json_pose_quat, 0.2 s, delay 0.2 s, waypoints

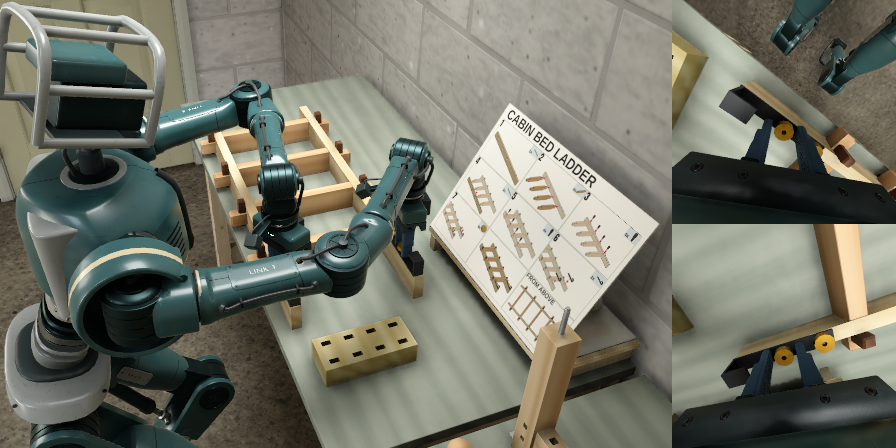R 575 -26 79, 0 0 -100, 13 99 0, 32. L 324 -24 78, 0 0 -100, -43 90 -1, 32. Base. Camera 66 -1011 964, 28 75 -60, 94 -35 0
{"right": {"position": [0.575, -0.026, 0.079], "rotation": [0.001, -0.065, -0.998, 0.001], "gripper": 0.032}, "left": {"position": [0.324, -0.024, 0.078], "rotation": [0.001, -0.222, 0.975, -0.002], "gripper": 0.032}, "base": [0.000, 0.000, 0.000]}

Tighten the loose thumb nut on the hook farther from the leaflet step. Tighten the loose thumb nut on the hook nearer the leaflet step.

{"right": {"rotation": [0.000, 0.152, -0.988, 0.002], "gripper": 0.000}, "left": {"rotation": [0.001, -0.430, 0.903, -0.002], "gripper": 0.000}, "base": [0.000, 0.000, 0.001]}
